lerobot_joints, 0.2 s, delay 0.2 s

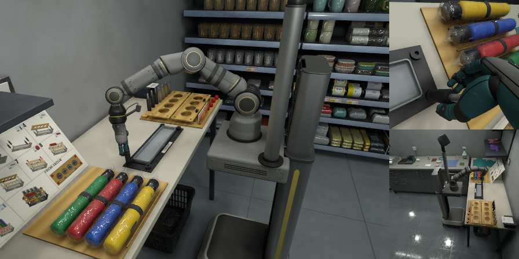R joints -6 49 30 72 -6 63 -85, 491 239 940, 15 -31 -94, -38 86 -35, 30, tips 13 18 104, 18 60 105, 3 60 105. Torso joints 581. Base. Camera -43 964 1524, 28 -82 -51, -95 -31 -2
{"j1.pos": -6.3, "j2.pos": 48.9, "j3.pos": 30.2, "j4.pos": 71.5, "j5.pos": -6.1, "j6.pos": 62.6, "j7.pos": -84.6, "grip.pos": 37, "thumb_x.pos": 13.1, "thumb_y.pos": 18.1, "thumb_z.pos": 104.3, "index_x.pos": 18.3, "index_y.pos": 60.4, "index_z.pos": 105.1, "middle_x.pos": 2.9, "middle_y.pos": 60.3, "middle_z.pos": 104.7, "t1.pos": 580.9, "forward.pos": 0.0, "left.pos": 0.0, "turn_left.pos": 0.0}

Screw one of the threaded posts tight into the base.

{"j1.pos": -8.2, "j2.pos": 56.9, "j3.pos": 36.7, "j4.pos": 60.4, "j5.pos": -17.6, "j6.pos": 81.9, "j7.pos": -127.6, "grip.pos": 29, "thumb_x.pos": 13.1, "thumb_y.pos": 22.1, "thumb_z.pos": 104.2, "index_x.pos": 17.3, "index_y.pos": 56.4, "index_z.pos": 105.1, "middle_x.pos": 3.9, "middle_y.pos": 56.3, "middle_z.pos": 104.7, "t1.pos": 581.0, "forward.pos": 0.0, "left.pos": 0.0, "turn_left.pos": 0.0}
